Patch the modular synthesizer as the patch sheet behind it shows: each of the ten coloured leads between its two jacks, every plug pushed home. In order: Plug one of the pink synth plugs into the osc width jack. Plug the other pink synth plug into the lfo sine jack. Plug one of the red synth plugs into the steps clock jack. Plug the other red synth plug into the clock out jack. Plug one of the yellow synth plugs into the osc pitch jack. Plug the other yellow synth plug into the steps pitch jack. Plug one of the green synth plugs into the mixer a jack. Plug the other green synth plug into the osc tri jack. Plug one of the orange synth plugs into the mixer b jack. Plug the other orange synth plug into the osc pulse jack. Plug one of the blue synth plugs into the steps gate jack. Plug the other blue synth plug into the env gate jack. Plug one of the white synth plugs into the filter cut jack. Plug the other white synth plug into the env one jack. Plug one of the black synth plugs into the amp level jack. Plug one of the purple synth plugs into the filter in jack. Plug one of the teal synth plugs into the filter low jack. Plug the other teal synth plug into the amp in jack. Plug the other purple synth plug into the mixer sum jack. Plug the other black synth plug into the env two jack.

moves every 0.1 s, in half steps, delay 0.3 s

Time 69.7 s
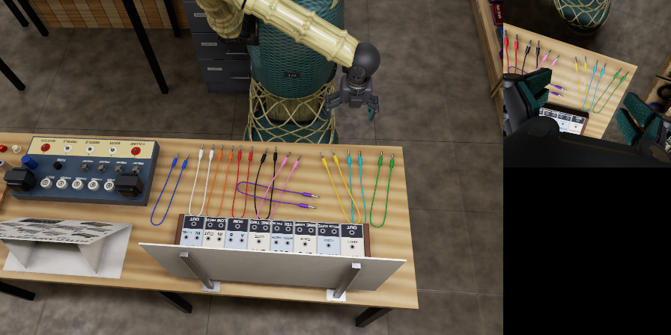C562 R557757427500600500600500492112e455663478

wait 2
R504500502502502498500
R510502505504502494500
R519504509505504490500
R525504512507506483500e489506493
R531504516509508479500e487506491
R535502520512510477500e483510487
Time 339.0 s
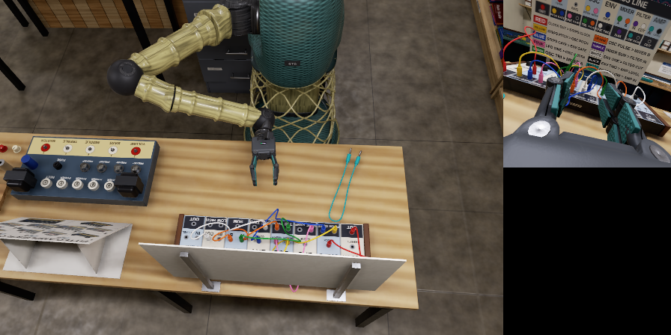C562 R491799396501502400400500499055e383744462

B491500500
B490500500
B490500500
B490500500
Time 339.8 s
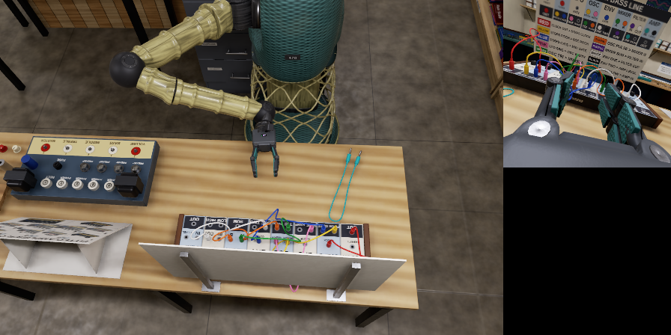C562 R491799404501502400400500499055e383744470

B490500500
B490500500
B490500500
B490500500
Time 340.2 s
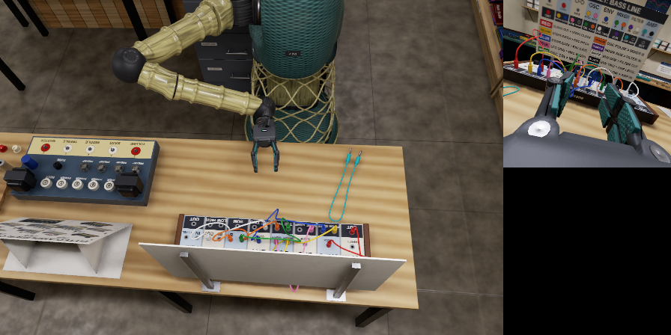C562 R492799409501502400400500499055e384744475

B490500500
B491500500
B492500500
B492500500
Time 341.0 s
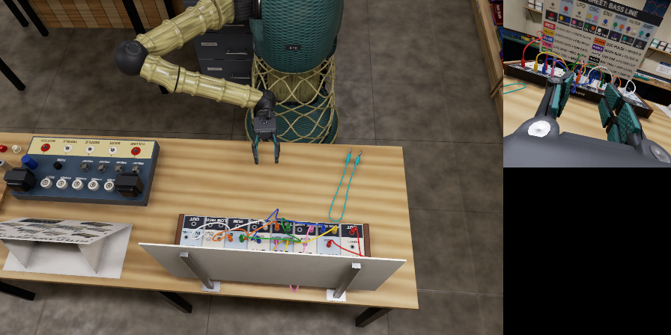C562 R492799416501502400400500499055e384744483

B496500500
B497500499
hold
B499500500
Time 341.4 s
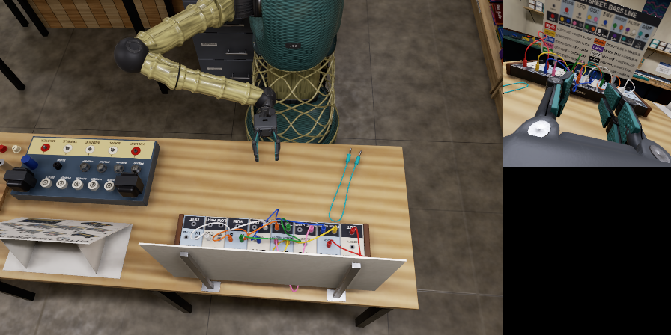C562 R493799419501502400400500499055e385744485

hold
hold
hold
hold
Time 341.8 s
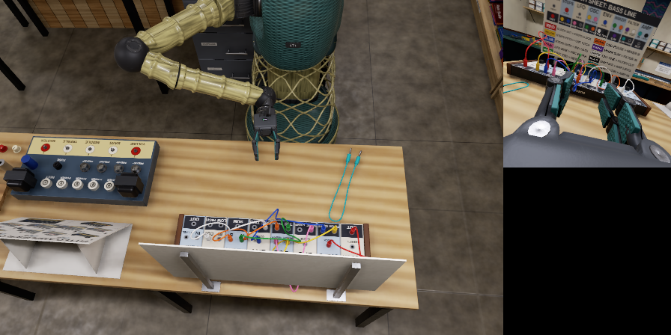C562 R493799419501502400400500499055e385744486

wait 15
Re492514503
Re482538505
Re477554508
Re475560510
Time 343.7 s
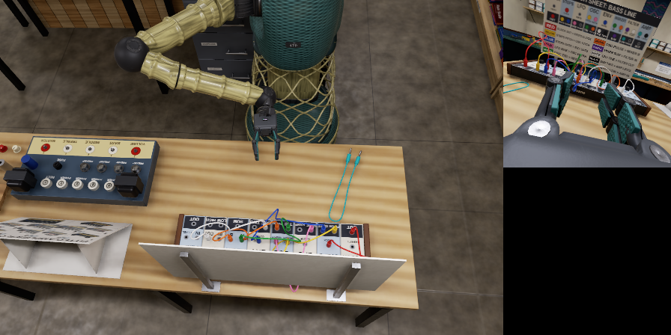C562 R493799419501502400400500499055e385744486

Re479558510
Re481556509
Re479558512
Re483558511
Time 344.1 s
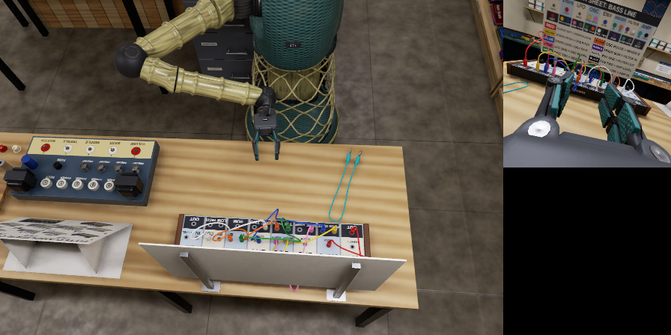C562 R493799419501502400400500499055e380754488

Re485556511
hold
hold
Re487574515
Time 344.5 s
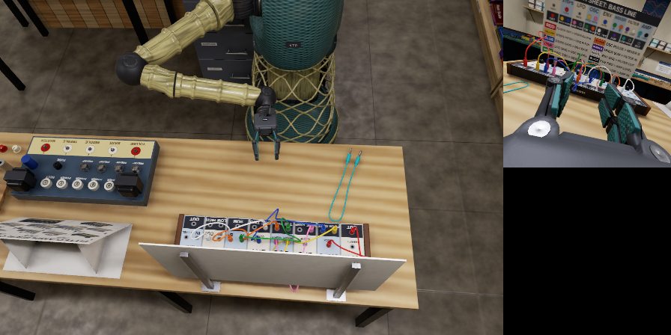C562 R493799419501503400400500499055e377767490

Re484600521
Re487578519
Re495558514
Re497554512
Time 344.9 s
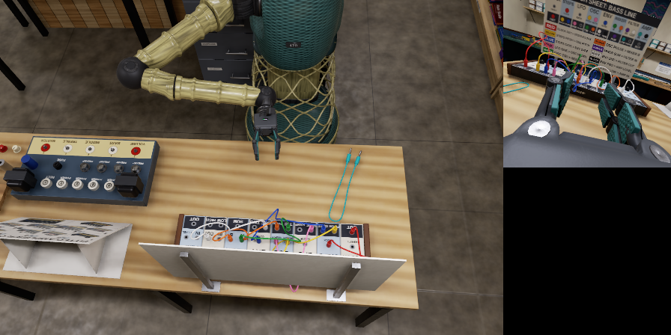C562 R493799420501502400400500499055e375776492

Re501554512
Re499556514
R500500500e499556516
Re503556516
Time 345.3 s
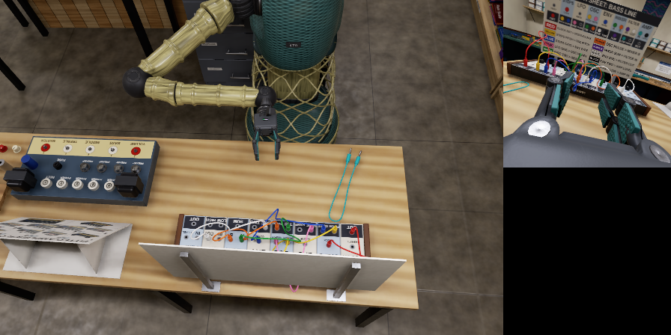C562 R493799419501503400400500499055e373791495

Re505546512
hold
hold
hold
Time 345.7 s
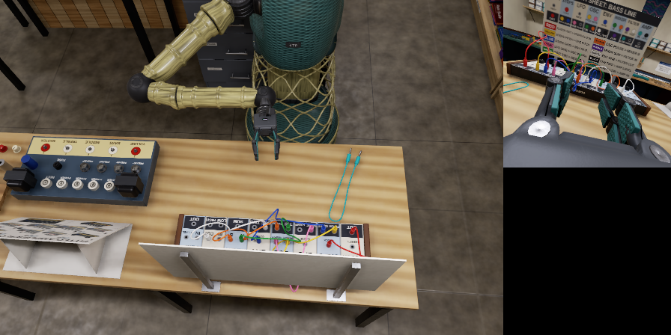C562 R493799419501503400400500499055e374802498

hold
R498494502502500500500
R496484506504502500500
R499458514512504501500
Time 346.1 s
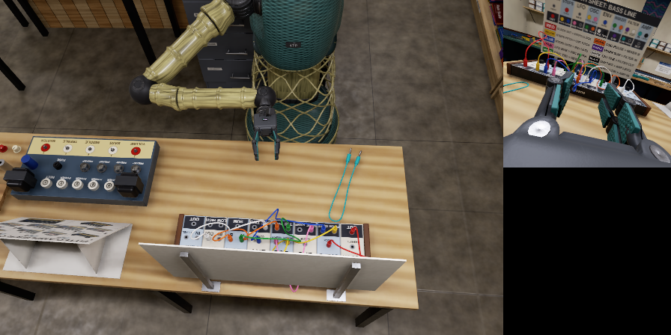C562 R493799419501502400400500499055e374805499

R506432522520504501503e514456471
R534414526530500500500e534440445
R564410529536494499500e559428424
R594420529536486501500e578428414
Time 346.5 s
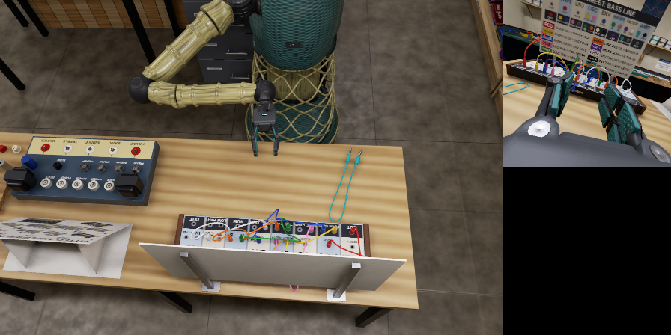C562 R492793421500508400400500500055e374802497

R610434530536478503500e582434420
R619454535536470505500e585450428
R621472541537462507503e582462440
R618494549537456509500e569474453
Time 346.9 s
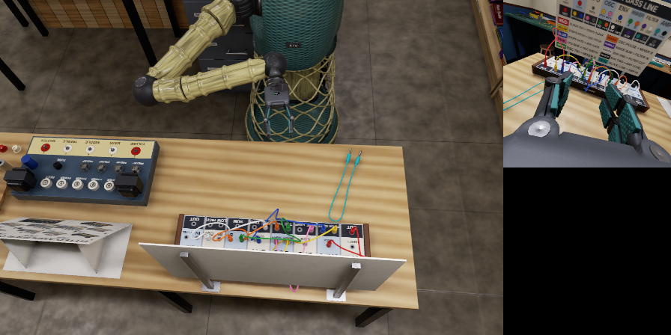C562 R507775428506533406400500493058e385788483

R609508558535452509500e559486464
R589530568531450514500e546504475
R569544571529450516500e533512484
R548554575527448516500e516518495
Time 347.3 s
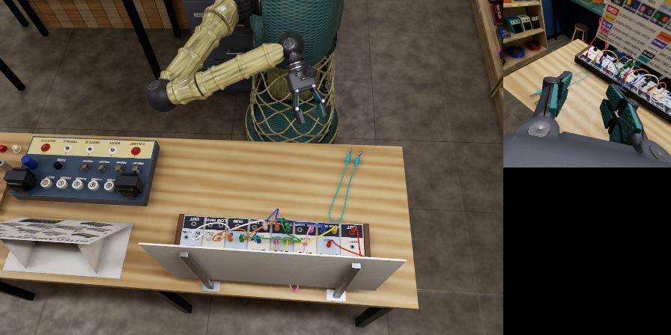C562 R533771437528558423406499465061e403778470

R530568578523446518503e502530502
R508582578522446520500e491540509
R490588577520448523504e481546513
R473598574516448523500e470550522
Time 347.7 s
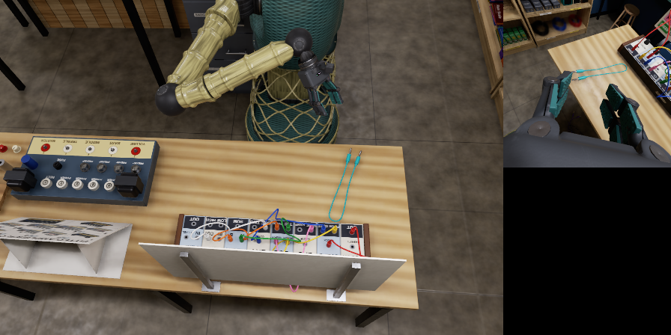C562 R547781454543576451426499433061e411780465

R459606569514448523500e460552529
R446608560512450523500e452550536
R440610553508454522504e451550542
R437612543506456522500e449546544
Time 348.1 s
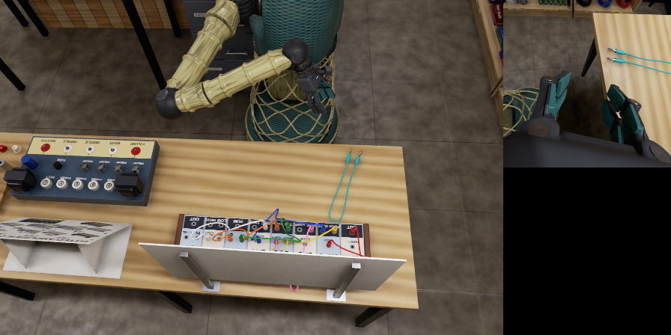C562 R544800470543588479458499409065e407789468

R433612537504458522500e449538544
R430610529501462520500e449536548
R432610525501464518503e450536550
R433612519499464518500e455532547
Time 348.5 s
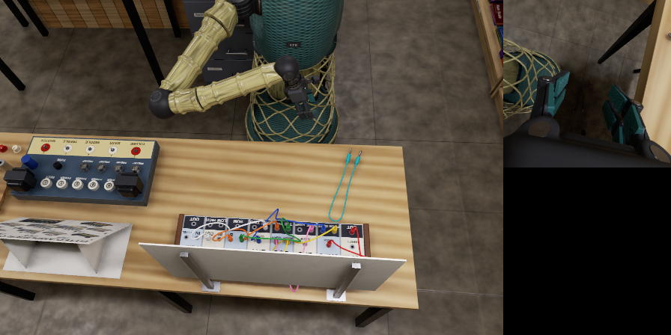C562 R530824481533594497492499400069e397799476

R435614515497466518500e461530545
R438614509497470516500e463530545
R442616504495470514504e469530544
R448618500495472512500e475530540
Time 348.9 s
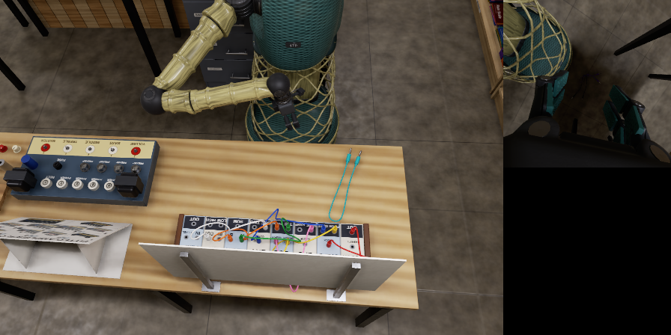C562 R516848486520598504520500402072e386807487

R454620495495474512503e482530533
R461622493495476512500e492536527
R469624490495478510503e499536520
R481626487495480508500e509540513
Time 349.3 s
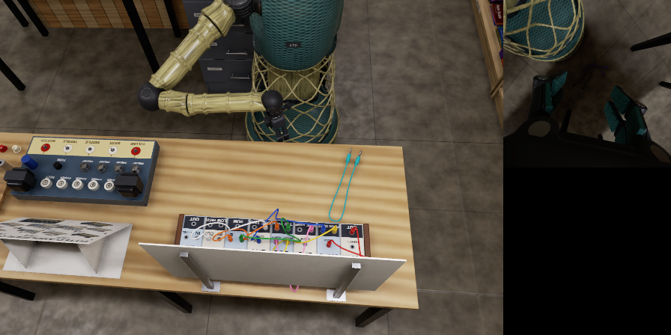C562 R503874487509599504541500409079e379814497

R491628485494484506503e521546507
R507626481494488506500e534552498
R524624478494492504503e547558489
R542618477e561560482
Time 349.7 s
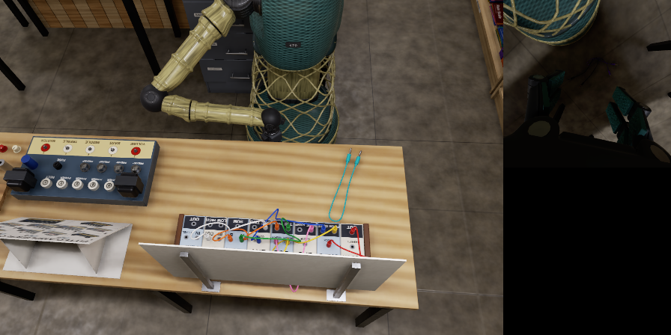C562 R497902485502600502556501417085e379822502

R558610476496502500503e573566479
R578598474498506500500e587570478
R588586475500510498500e593566479
R587566478500512498500e585554482
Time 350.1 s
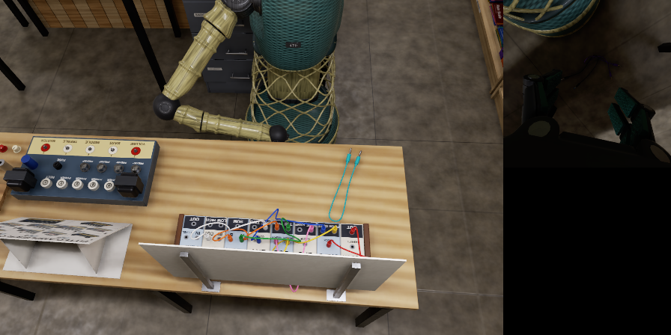C562 R503929480499600500560501420092e389834499

R575544480498512496500e569542487
R551524486498508496500e544526493
R528510494500504498503
R512502497500502498503
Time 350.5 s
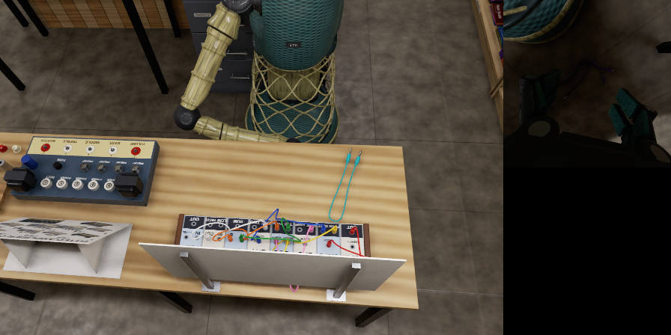C562 R520947476498600501555501416092e407848495

hold
hold
hold
hold
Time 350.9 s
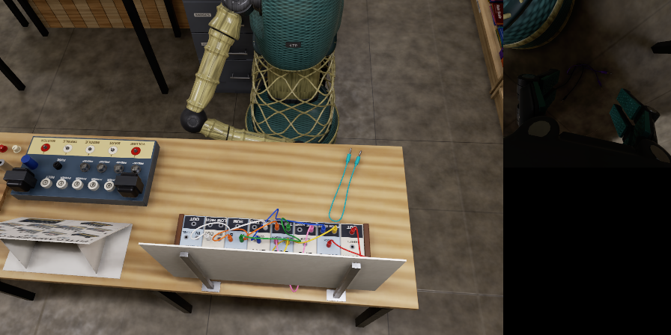C562 R525949474500600500552500415095e414851494

R496504498500502500500
R486512495500504500495
R463532491500508500500
R439554484500514500492e468508530
R416576476498518502500e461512539
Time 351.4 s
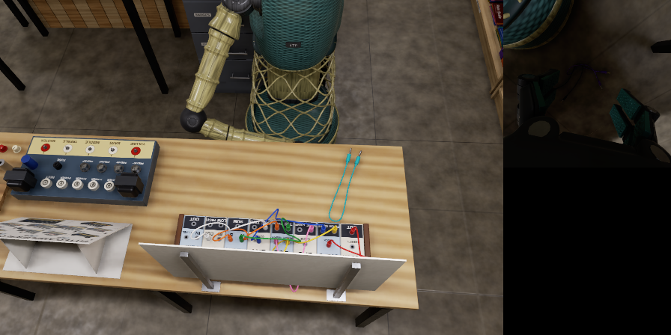C562 R525949474500600500552500415095e414851494

R404586473498520502495e459514543
R396592474498522500500e461512543
R394592474498522500494e467512541
R396592472498522500500e477514536
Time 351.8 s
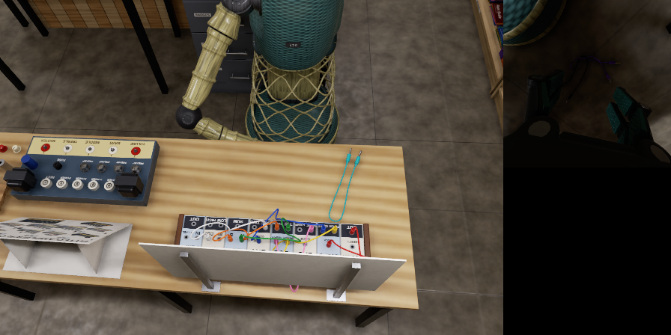C562 R510963470499600500542500409081e408853499

R396592472500522500495e484516533
R396592472498522502500e492518531
R400594473498520502496e502524526
R414596478498518500500e516530521
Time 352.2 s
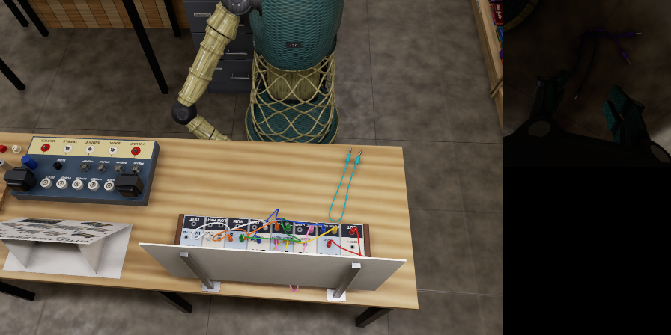C562 R488983464499600500526500403069e401856508

R432596481498514500500e533534514
R457596487498510500500e551542508
R480594495e565546505
R496582498e567544505
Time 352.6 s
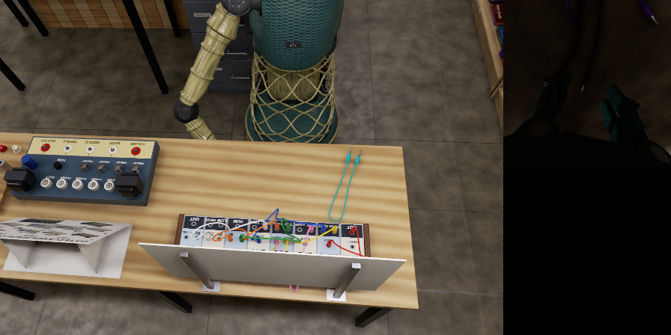C562 R467999459498600500512501401062e402861513

R502564500498500502500
R502540500
R502520502
hold
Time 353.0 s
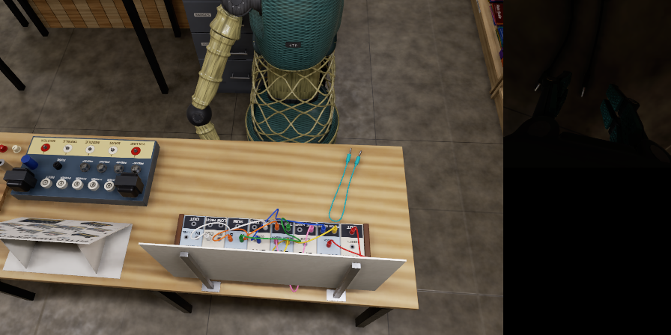C562 R463999458498600500509501400062e415870515

hold
hold
hold
R502502500500500500466
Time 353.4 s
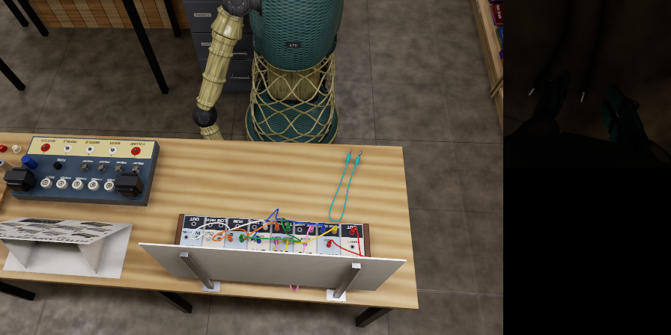C562 R463999458497600500509500400062e421873515

R506506500500498500500
R508508501
R508506501500498500500
R506506502500496500500
R508508501
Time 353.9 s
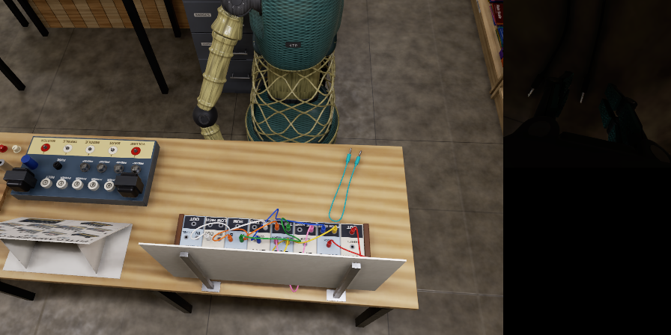C562 R463999458497600500509500400048e422874515

R508510501500498500500
R508508501500498500500
R506508502500498500500
R504510502500498500500
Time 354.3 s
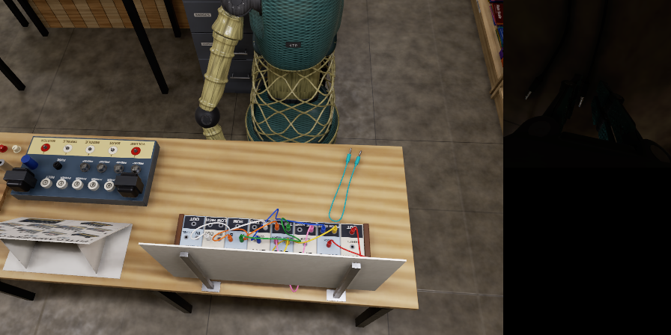C562 R465999458497600500511500401028e424875515

R504510502
R504510502
R502510502
R502512502500498500500
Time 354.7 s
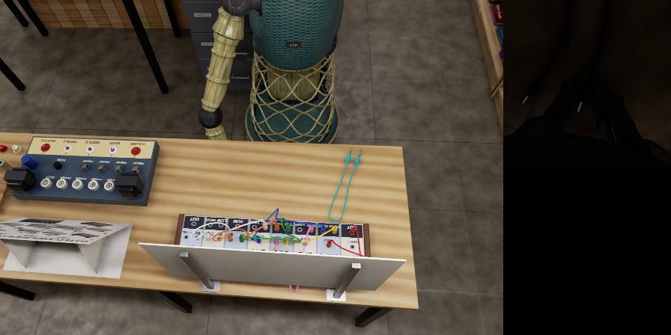C562 R466999458498600500513500401028e427876515

R502512500
R500510500
R500510500
R500512500
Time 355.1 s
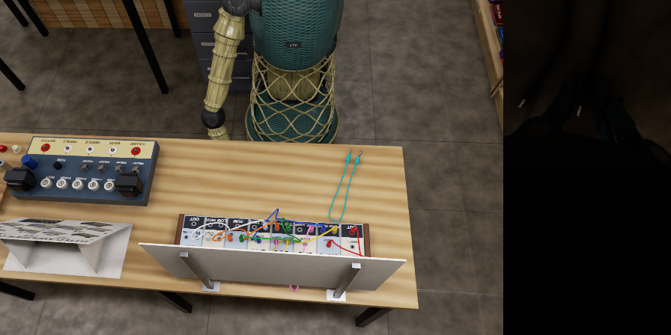C562 R467999459498600500514500401028e430877515

R500510500
R498510498
R500500500
hold
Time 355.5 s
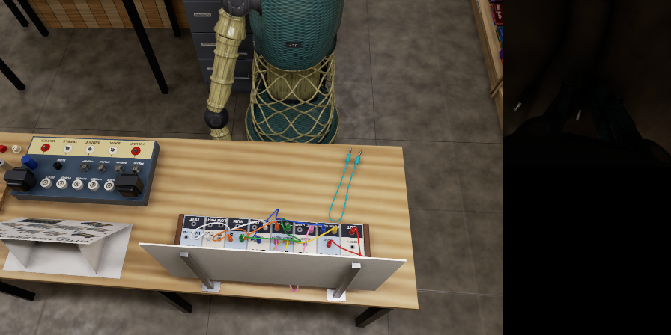C562 R467999459498600500514500401028e434879515

hold
hold
hold
hold
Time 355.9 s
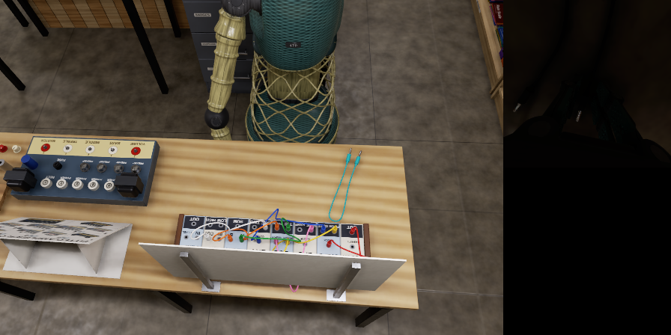C562 R467999459498600500514500401028e434879515

R498500498500500500490
R498500498500500500472
hold
hold
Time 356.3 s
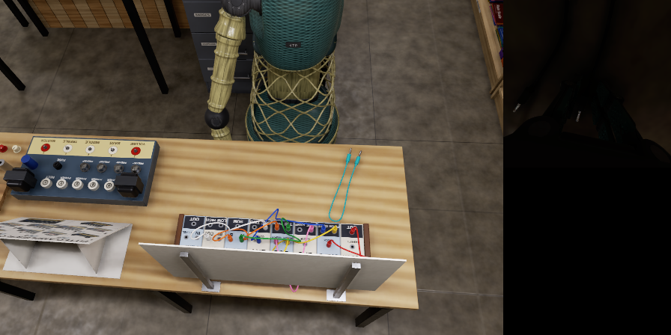C562 R467999459498600500514500401028e434879515

hold
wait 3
R500494500
R500486500
R504468504
